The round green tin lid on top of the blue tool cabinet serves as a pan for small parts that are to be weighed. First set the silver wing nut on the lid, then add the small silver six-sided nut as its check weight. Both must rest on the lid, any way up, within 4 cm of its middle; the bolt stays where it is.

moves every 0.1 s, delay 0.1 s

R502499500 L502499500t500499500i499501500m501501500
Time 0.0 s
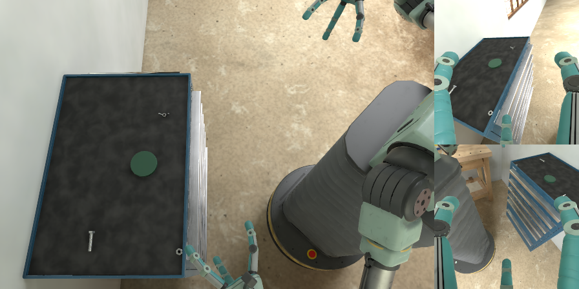C569 R574678404456550426435539565142t500418647i571541647m429541647e651695444 L496689261457530585582472551142t500582647i571459647m429459647e579712211

L499500505499499499500t500491500i492505500m508505500
L494502514498497496500t500488500i490506500m510506500
L487504526496494492500t500489500i490505500m510505500
L482507537495491487500t500492500i490505500m510505500
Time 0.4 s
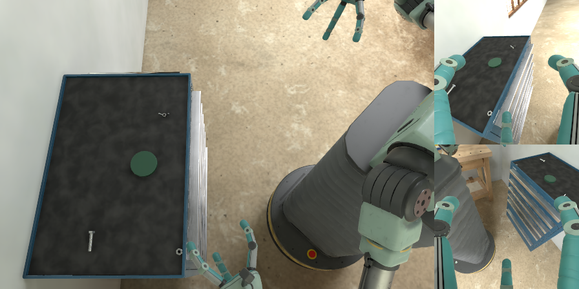C569 R574678404456550426435539565142t500418647i571541647m429541647e651695444 L494690264456533584579470553124t500570647i561465647m439465647e577712211

R501499500 L479509545495489484500t500494500i490505500m510506500
L478510549496487482500t500495500i491506500m509506500
L479509549497486481500t500495500i491506500m509506500e456490504
L481509548499485480500t500493500i490506500m510506500
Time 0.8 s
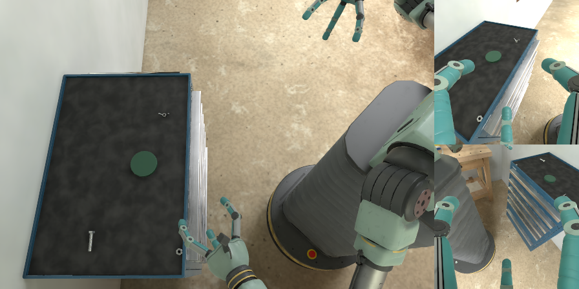C569 R573678404456550426435539565142t500418647i571541647m429541647e651695444 L487694277454545577566460563104t500563647i551471647m449471647e569710211

L483508547500484481500t500492500i490506500m510505500
L485508546501484481500t500491500i490506500m510506500
L486507545501483482500t500491500i490506500m510506500
L487507544502483482500t500492500i489506500m510506500
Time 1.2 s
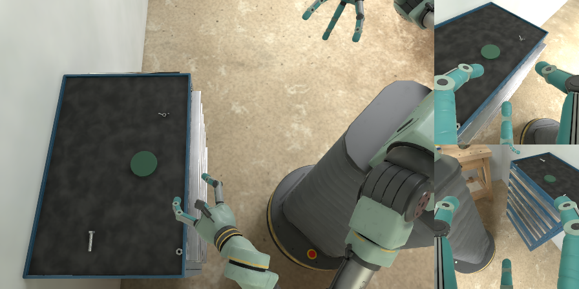C569 R573678404456550426435539565142t500418647i571541647m429541647e651695444 L480698295452557567541447574075t500552647i537479647m463479647e549704214

L488507544502482482500t500491500i489506500m511506500
L489507544503482483500t500488500i489506500m511506500
L490506543504481483500t500488500i489506500m511506500
L491507543504481484500t500487500i493504500m510506500
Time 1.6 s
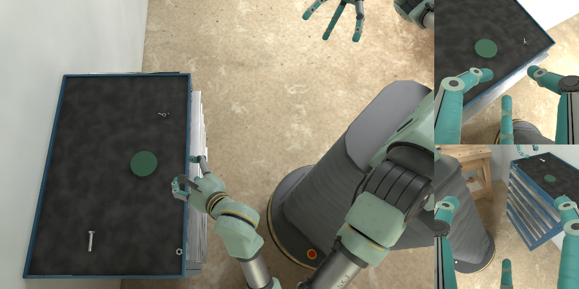C569 R573678404456550426435539565142t500418647i571541647m429541647e651695444 L476701308452564560517440578050t500540647i526485647m474485647e537698218

L492506541504480485500t500487499i495503499m505503499e454472527
L493507539504481487500t500487499i496502499m504502499
L493506538505481488500t500495498i491505497m508505497
L494507538505481489500t500499500i499501500m501501500
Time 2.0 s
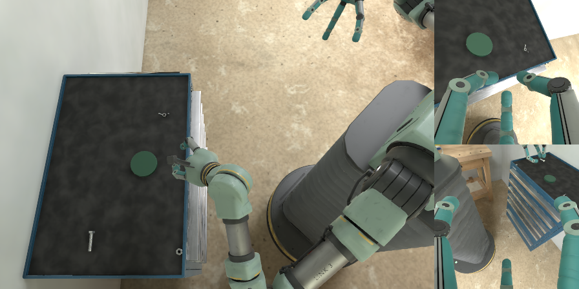C569 R573678404456550426435539565142t500418647i571541647m429541647e651695444 L473704323451570551486436575026t500523646i517490646m483490646e518688229

L494507538505481489500t500497499i496502498m504502498
L495508539505482490500t500486495i486508492m514508492e474515553
L496507539505483491500t500498501i502499501m498498501e474501548
L496507538505483493500t500499500i498501500m501501500e474483539
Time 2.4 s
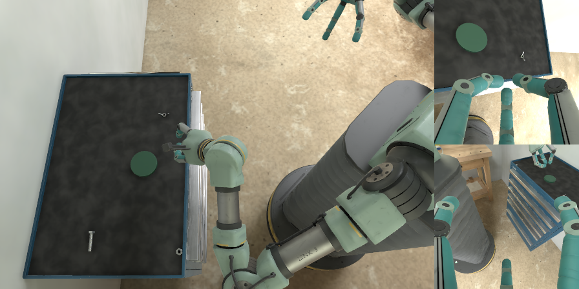C569 R573678404456550426435539565142t500418647i571541647m429541647e651695444 L470707336449574544463435566008t500516644i509495642m492495642e509690245

L497507536505484494500t500505503i509495505m491495505e474468533
L496508533505484494500e476464532
L496510532504484495500i505497502m495497502e478464534
L496511532504484495500e480465537
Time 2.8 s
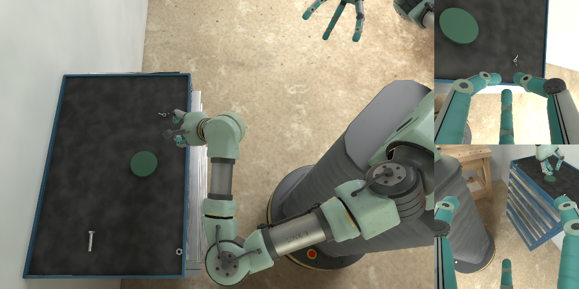C569 R574678404456550426435539565142t500418647i571541647m429541647e651695444 L468710347447576538446435554023t500521646i517490647m483491647e501679256

L495512533504484496500e482466542
L494516536504482497500e483464549
L492520539504480498500e486469558
L490525538504479499500e490473564
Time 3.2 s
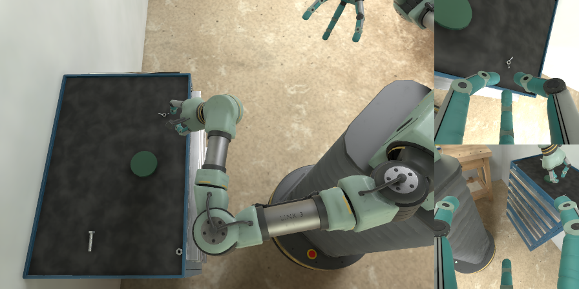C569 R574678404456550426435539565142t500418647i571541647m429541647e651695444 L466716359443576530434435539025t500521647i518490647m482490647e495668271

L488528534503480501500e495481563
L487529525502483502500e498486554
L488525516501486502500e500493542
Re497502501 L492518508501491502500e502499529
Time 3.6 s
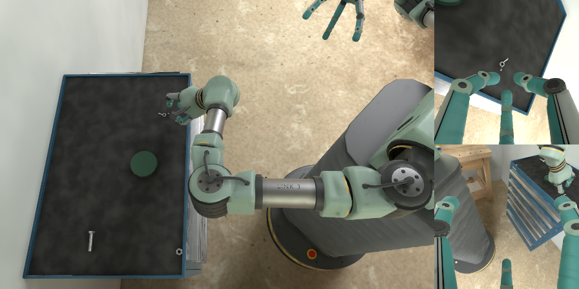C569 R574678404456550426435539565142t500418647i571541647m429541647e652695444 L461726369437575520429434523025t500521647i518490647m482490647e494662289

L496508503
hold
hold
hold
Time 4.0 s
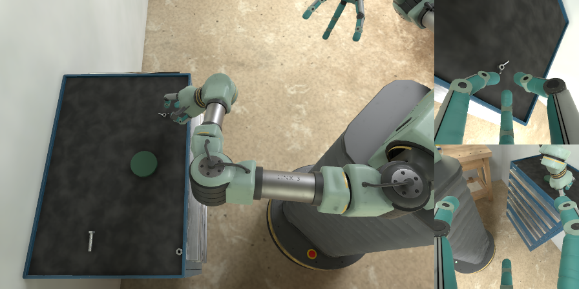C569 R574678404456550426435539565142t500418647i571541647m429541647e651695444 L460728370435574518429433519025t500521647i518490647m482490647e494662292

hold
hold
hold
L502498499
hold
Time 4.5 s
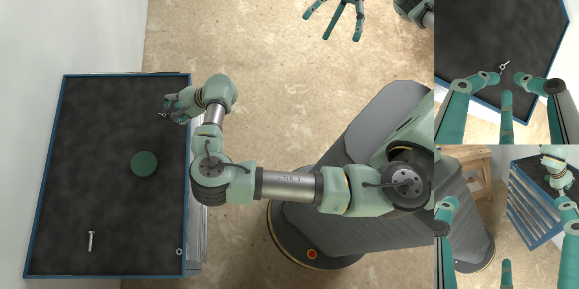C569 R574678404456550426435539565142t500418647i571541647m429541647e651695444 L460728370435574518429433519025t500521647i518490647m482490647e494662292

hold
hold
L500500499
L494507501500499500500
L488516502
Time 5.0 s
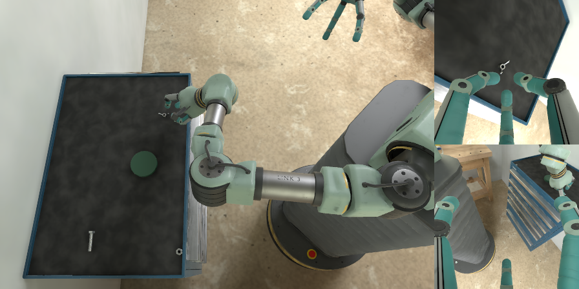C569 R574678404456550426435539565142t500418647i571541647m429541647e651695444 L460728369435574518429433519025t500521647i518490647m482490647e494663292

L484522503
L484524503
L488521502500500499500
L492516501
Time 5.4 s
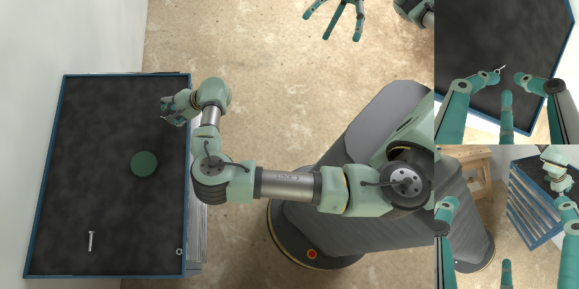C569 R574678404456550426435539565142t500418647i571541647m429541647e651695444 L454736371435574517428433519025t500521647i518490647m482490647e495668294

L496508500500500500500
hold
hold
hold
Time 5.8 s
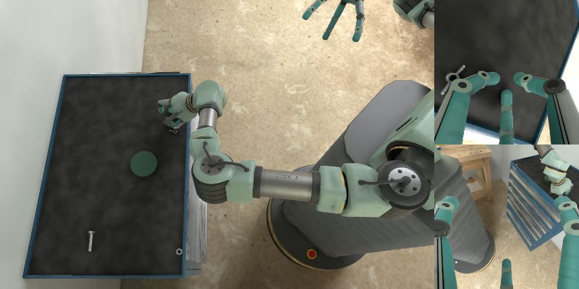C569 R574678404456550426435539565142t500418647i571541647m429541647e651695444 L453739371435575517428433519025t500521647i518490647m482490647e495670295

hold
L503490497499500498500
L506480494499499496500
L512466485498499492500
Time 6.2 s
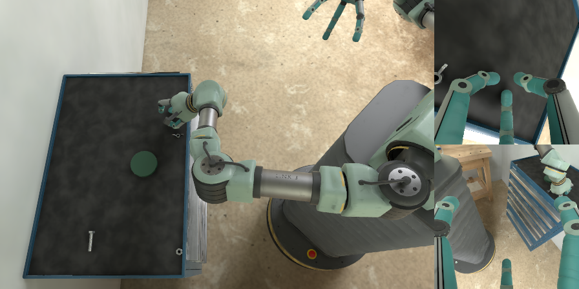C569 R574678404456550426435539565142t500418647i571541647m429541647e651695444 L453737370437576516427435519025t500521647i518490647m482490647e495668294

L520460476498498490500
L528458466497498487500
L533463459497498486500
Re499499500 L533476457497498486500e500479466
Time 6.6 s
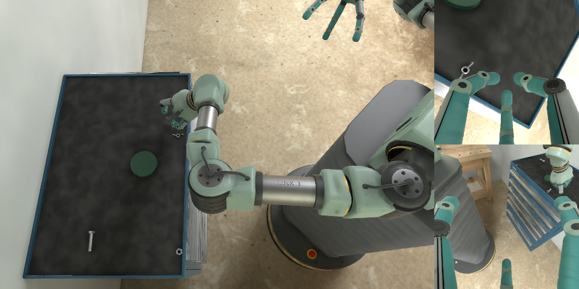C569 R574678404456550425435539565142t500418647i571541647m429541647e651695444 L461725361447584513419445519025t500521647i518490647m482490647e494659284

L529491461497498488500
L519506472497498490500
L509515483498499492500
L503514493
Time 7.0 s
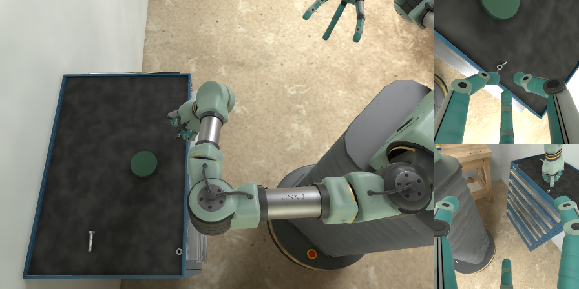C569 R574678404456550426435539565142t500418647i571541647m429541647e651695444 L468724350457590510412456519025t500521647i518490647m482490647e494656276

hold
hold
hold
hold
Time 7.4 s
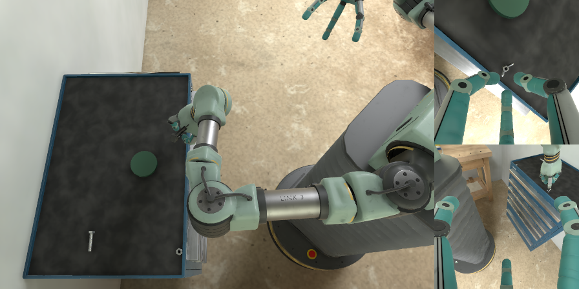C569 R573678404456550426435539565142t500418647i571541647m429541647e651695444 L468727350459591509411458519025t500521647i518490647m482490647e494658275

hold
L494504500
L487510502499499500500
L480518503
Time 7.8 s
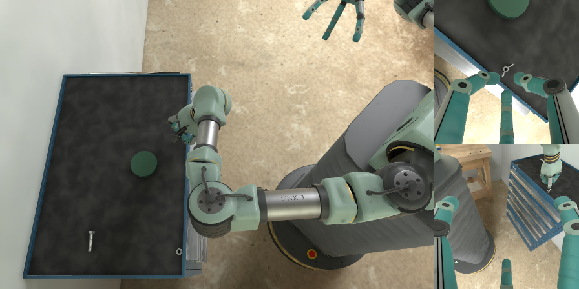C569 R574678404456550426435539565142t500418647i571541647m429541647e651695444 L467728350459591509411458519025t500521647i518490647m482490647e494658276

L478521504
L481522503
L486519502
L492515501
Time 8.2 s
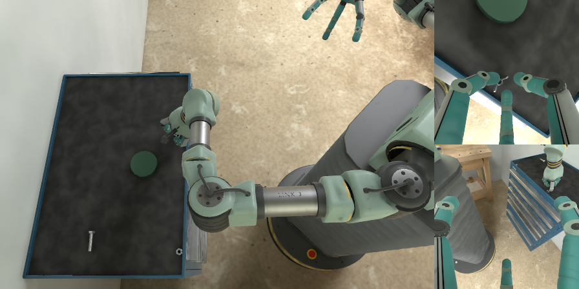C569 R573678404456550426435539565142t500418647i571541647m429541647e651695444 L460736351459591508411458519025t500521647i518490647m482490647e494663279

L496511501
L498507500
L500503500500500501500
hold
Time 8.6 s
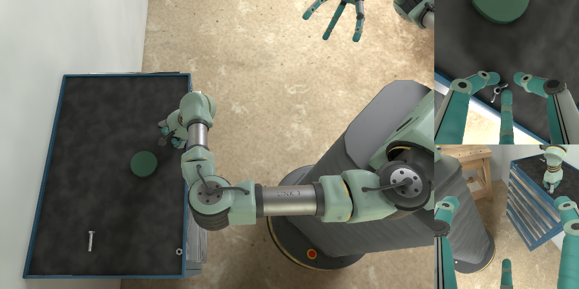C569 R574678404456550426435539565142t500418647i571541647m429541647e651695444 L458739352459591508411458519025t500521647i518490647m482490647e494665280

hold
hold
Lt500496500i496502500m504502500
Lt500495500i496503500
Lt500495500i496503500m504502500
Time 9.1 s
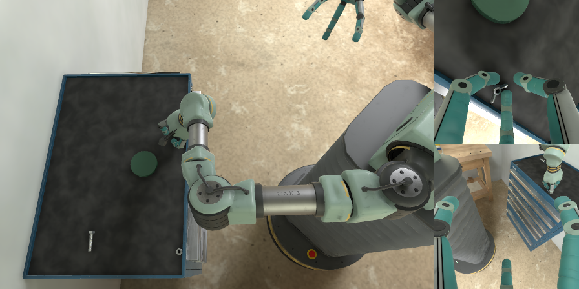C569 R574678404456550426435539565142t500418647i571541647m429541647e651695444 L458739352458591508411458519021t500519647i516491647m484491647e494665280

Lt500495500i495503500m505503500
Lt500495500i495502500
Lt500495500i495503500m505503500
Lt500495500i495503500m505503500
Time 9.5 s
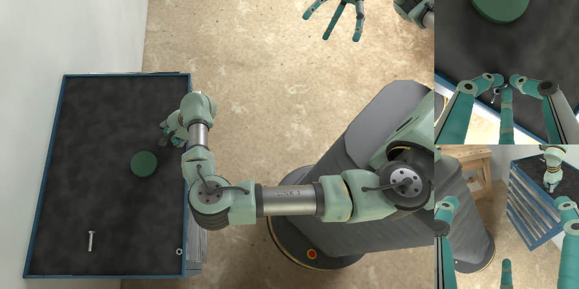C569 R574678404456550426435539565142t500418647i571541647m429541647e651695444 L458739352458591508411458519009t500512647i511494647m489494647e494665280

Lt500495500i495503500m505503500
Lt500495500i497502499
Lt500498498i496502497m504502497
Lt500495496i491505494m508504494
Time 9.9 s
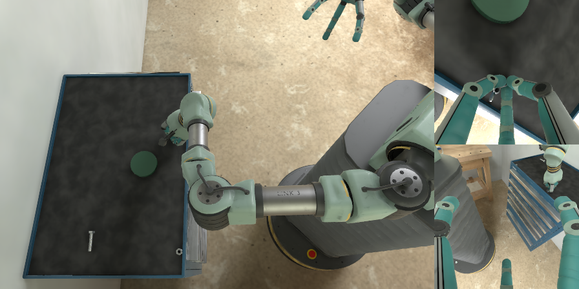C569 R574678404456550426435539565142t500418647i571541647m429541647e651695444 L458739352458591508411458519002t500508648i508495648m492496648e494665280

hold
L501497499i492504496
L500491498500499500500t500496498m507503496
L497483497500497500500
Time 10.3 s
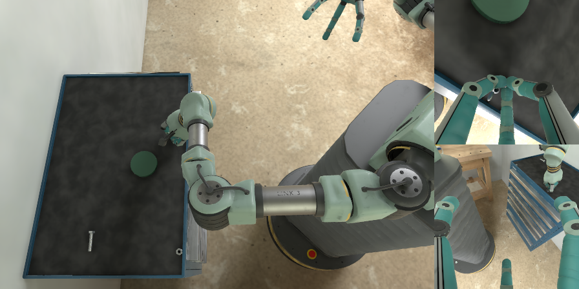C569 R574678404456550426435539565142t500418647i571541647m429541647e651695444 L458739352458591508411458519000t500508646i507496646m493496646e494665280

L490474491500493500500
L481468484500490500500
L468468473500487500500
L457473465500485500500
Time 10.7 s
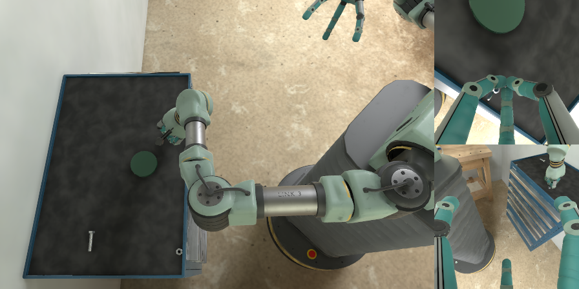C569 R574678404456550426435539565142t500418647i571541647m429541647e651695444 L454731348458591505410458512000t500508646i507496647m492496646e494660278

L450484460500484500500
L449496460500484500500
L458509466500486500500
L469518474500488501500
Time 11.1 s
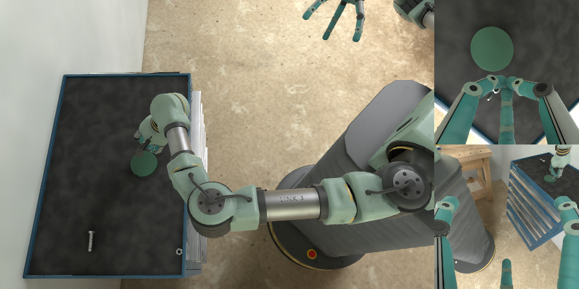C569 R574678404456550426435539565142t500418647i571541647m429541647e651695444 L438727336458591497409458495000t500508646i507496647m492496646e494660275

L483521485
L492519492500496501500
L499514497
L501510499
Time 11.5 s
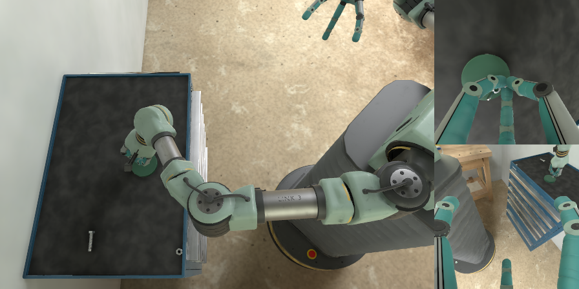C569 R573678404456550426435539565142t500418647i571541647m429541647e651695444 L431734330458591494410458487000t500508646i507496647m492496646e494664277

L502505500
hold
hold
hold
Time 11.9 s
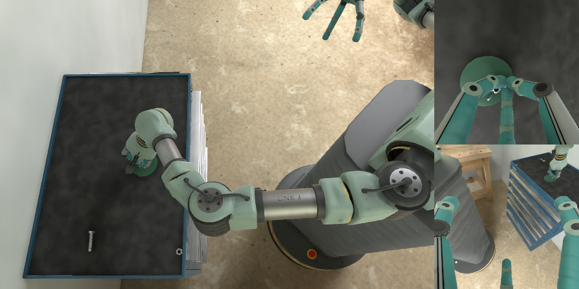C569 R574678404456550426435539565142t500418647i571541647m429541647e651695444 L431736330458591494410458487000t500508646i507496647m492496646e494665277

hold
hold
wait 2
L502498500t500498500i496502498m504501499
Lt500501500i499500500m501500500
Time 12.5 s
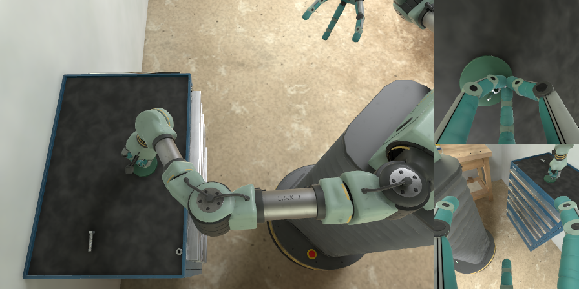C569 R574678404456550426435539565142t500418647i571541647m429541647e651695444 L431736330458591494410458487001t500508646i507496647m492496646e494665277

Lt500501500i501499500m499499500
Lt500503499i502499499m498499499
Lt500504499i503498499m497498499
Lt500505500i506496500m495497500
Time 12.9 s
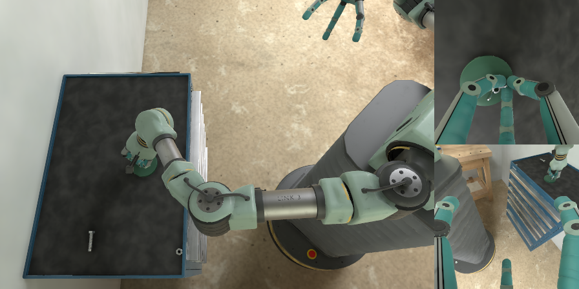C569 R574678404456550426435539565142t500418647i571541647m429541647e651695444 L431736330458591494410458487006t500511645i509495646m490495646e494665277

Lt500505501
Li503498500
L502494500m499499500
L504487499500500499500
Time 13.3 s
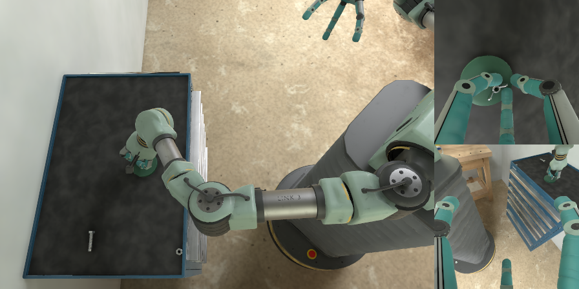C569 R574678404456550426435539565142t500418647i571541647m429541647e651695444 L431736330458591494410458487016t500516646i514492646m486492646e494665277

L506477498500500497500e499487501
L509468494501500495500e499481496
L511463490501500495500
L513463484501500494500
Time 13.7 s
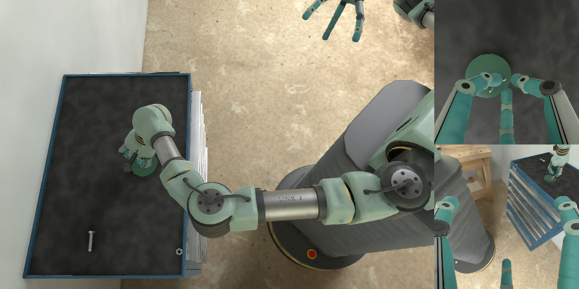C569 R573678404456550426435539565142t500418647i571541647m429541647e651695444 L433728329462592494409462487016t500516646i514492646m486492646e494659274

L513471484
L509482489500500497500
hold
L502497499500500499500
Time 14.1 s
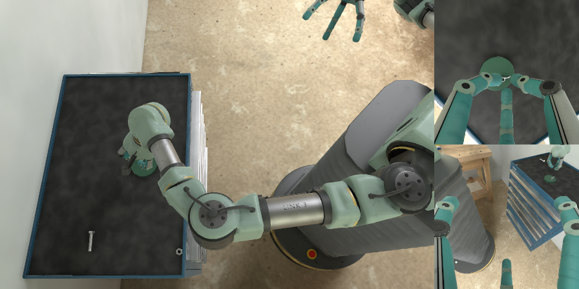C569 R574678404456550426435539565142t500418647i571541647m429541647e652695444 L436720325466594495407465487016t500516646i514492646m486492646e495655269

hold
hold
Lt500501500m499499500
Lt500510503i508495503m492495503
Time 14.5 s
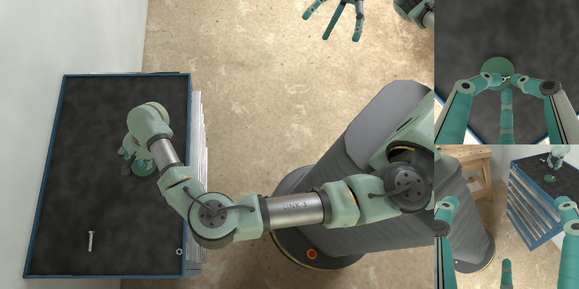C569 R573678404456550426435539565142t500418647i571541647m429541647e652695444 L436721325466594495407466487016t500516646i514492646m486492646e495655269

Lt500531507i527485507m473484507
Lt500548504i545474503m456474503
Lt500552497i546473497m454473497
Lt500534494i532481494m468482494
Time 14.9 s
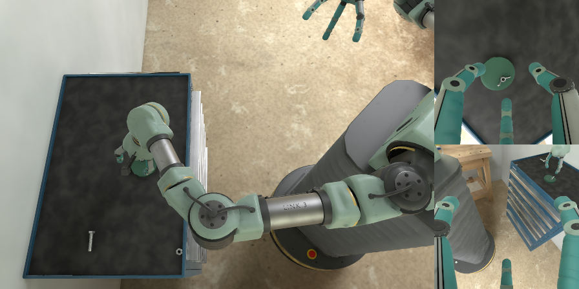C569 R574678404456550426435539565142t500418647i571541647m429541647e652695444 L436721325466594495407466487094t500556653i547473653m453473653e495655269

Lt500518495i516491495m484491495
Lt500507497
hold
L502498498t500495499i497502499m502501499
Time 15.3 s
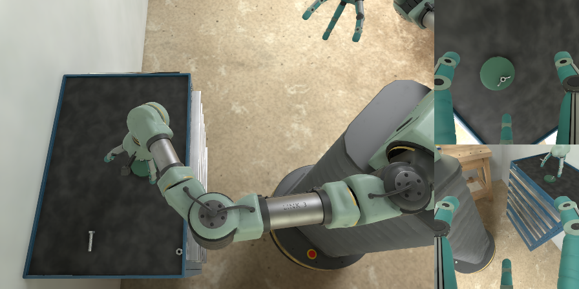C569 R573678404456550426435539565142t500418647i571541647m429541647e652695444 L436721325466594495407466487142t500583647i571459647m430459647e495655269

L505499492501498498500t500486500i490506499m510506499
L508500484502495495500t500486500
L513501474503491491500t500490500i491505500m509505500
L516502466503488488500t500494500i490506500m510506500
